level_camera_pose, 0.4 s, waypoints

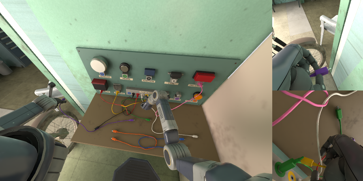R 68 670 454, -38 51 77, -7 81 -58, 21, tips 16 22 107, 17 72 108, 6 43 74, -10 40 67, -22 39 60. L -515 579 389, 16 85 50, 98 -10 -15, 2, tips 19 -33 108, 19 -56 109, 7 -45 63, -10 -44 55, -22 -42 50. Base. Camera 757, 0 76 65, 100 0 0
R517668364462551577493581442021t500500500i500500500m500500500r500500500l500500500 L371645347516585550598490485002t500500500i500500500m500500500r500500500l500500500 B500500500

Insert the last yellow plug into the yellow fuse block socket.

R516669366462551577493581442014t501505500i501493500 L371645347516585550598490485000t501484491i504518487r500500499
